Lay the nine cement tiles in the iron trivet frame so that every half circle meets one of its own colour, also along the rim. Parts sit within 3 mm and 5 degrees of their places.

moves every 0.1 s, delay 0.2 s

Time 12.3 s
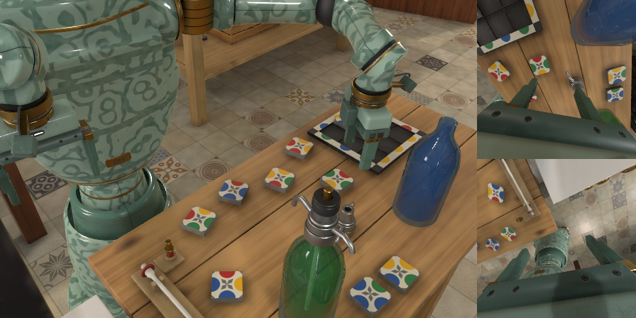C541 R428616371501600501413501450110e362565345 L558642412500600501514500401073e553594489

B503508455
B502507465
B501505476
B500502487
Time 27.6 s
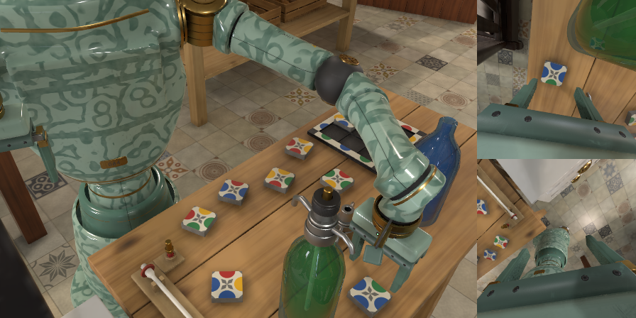C541 R413616370501600500405501468110e341565360 L556661357498600502436498577072e546607429

hold
hold
hold
hold
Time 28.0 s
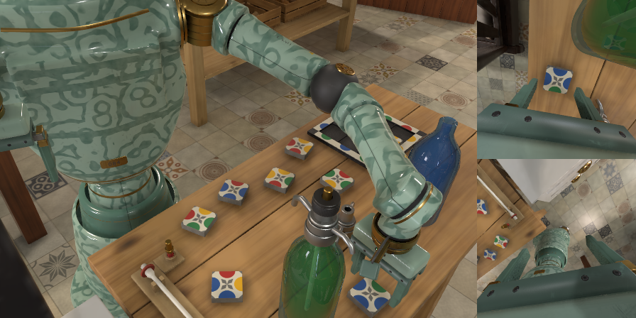C541 R413616370501600500405501468110e341565360 L557667356499600500438499578072e545610428

hold
L501499501
hold
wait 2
L498508500500501499500
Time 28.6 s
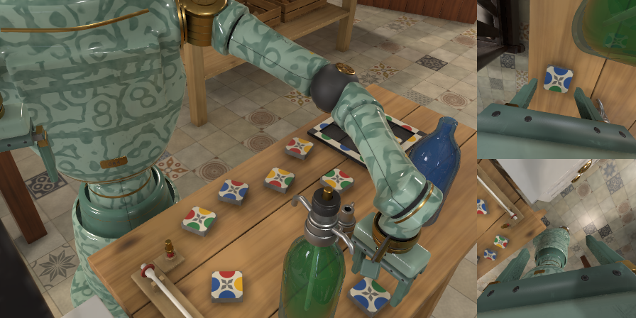C541 R413616370501600500405501468110e341565360 L558666356499600500438500578072e545610428

L496516500
L497517500
L499513500
L499508500
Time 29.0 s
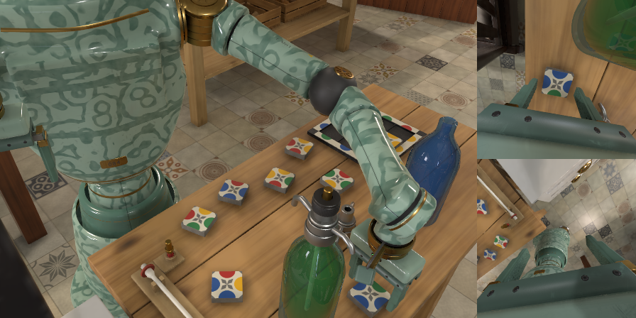C541 R413616370501600500405501468110e341565360 L557671356500600500439500579072e545611428

L499504500
hold
L500499501
L500499501500500500473
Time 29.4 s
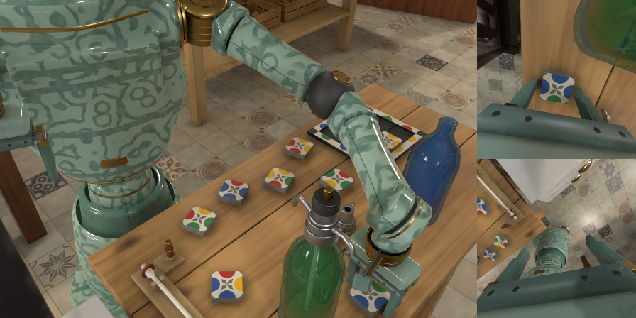C541 R413616370501600500405501468110e341565360 L556675356500600500439500579072e544613428

hold
L500499500
hold
hold
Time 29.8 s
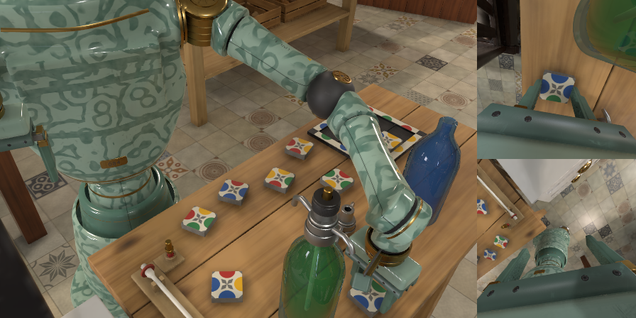C541 R413616370501600500405501468110e341565360 L557674356500600500439500579056e544613428

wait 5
L499487501500499500500
L498473503500498500500
L497460509500492500500
L495452517500483500500
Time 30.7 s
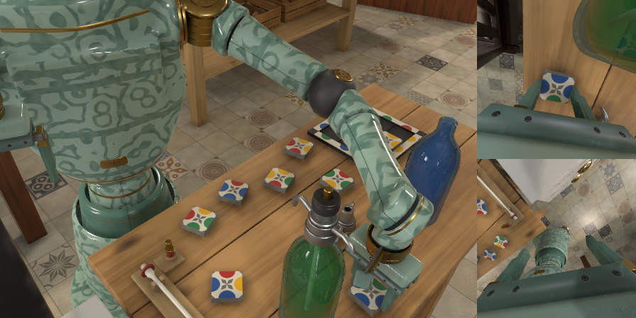C541 R413617370501600501405501468110e341565360 L557671356500600500438500578055e544612428

L491452528500472500500
L488458537500463501500
L487467543500457501500
L487475545501454501500
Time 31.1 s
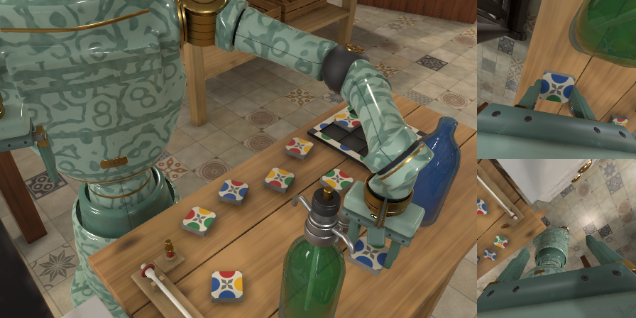C541 R413616370501600501405501468110e341565360 L554651365501600499416502555055e551604437

L486484546501453501500
L486491544501454501500
L487495541501458501500
L489498535501464501500
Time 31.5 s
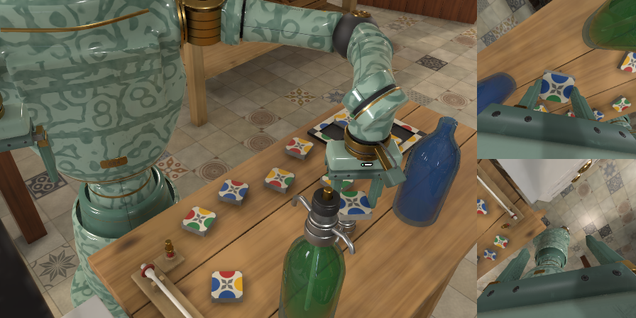C541 R413617370501600501405501468110e341565360 L548642384501600499401501489055e558595455

L492500525500473501500
L495499516500484501500
L497499508501492501500
hold
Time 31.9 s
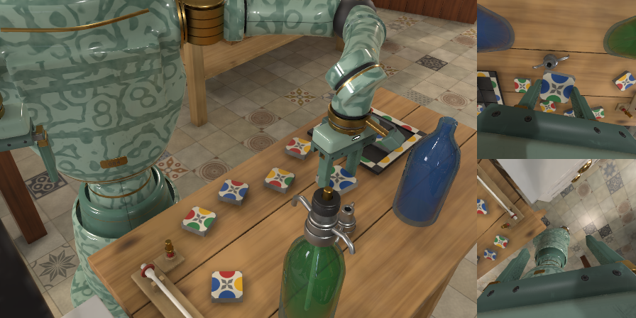C541 R413616371501600501405501468110e341565360 L545641397501600500417500445055e560592468

hold
hold
B499500501
B491498511
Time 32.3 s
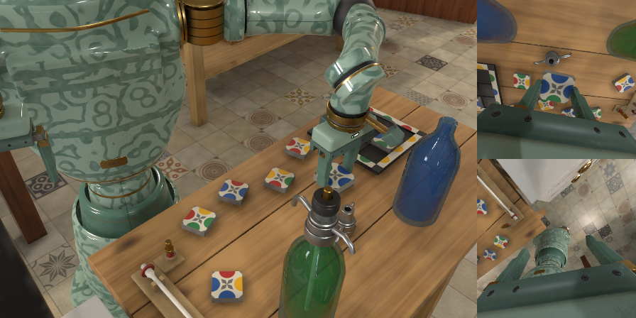C541 R413616370501600500405501468110e341565360 L544641398500600501419500441055e560592470

B477494527
B465490540
L499497505 B463488543
B471491534
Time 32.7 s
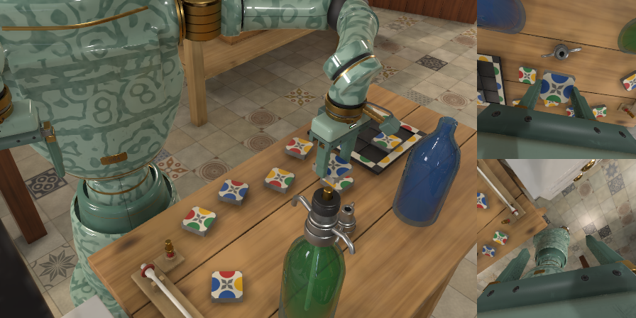C541 R415617375500600501407501463110e343565362 L545641410500600501422500437055e557592479

B485496516
hold
hold
hold
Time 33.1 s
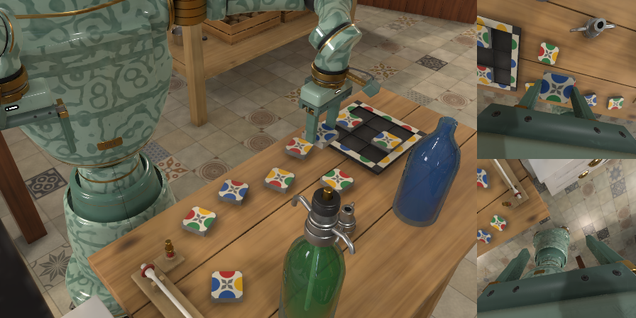C541 R416616386501600500411501455110e347565365 L543641431500600500428500431055e548592504

hold
hold
hold
L504499509500491500500
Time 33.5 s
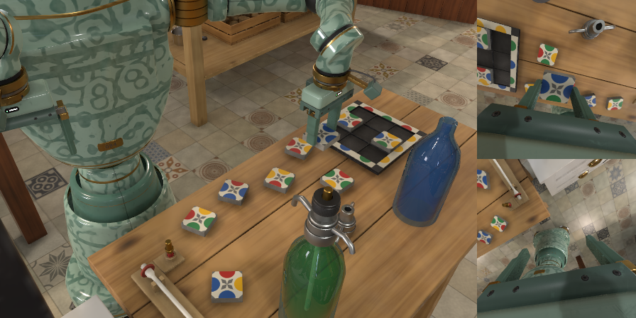C541 R416616385501600500410501455110e346565365 L543641430500600500427500431055e549592503

L508498520500481500500
L512499533499471500500
L516500542500462499500
L518502546501457500500
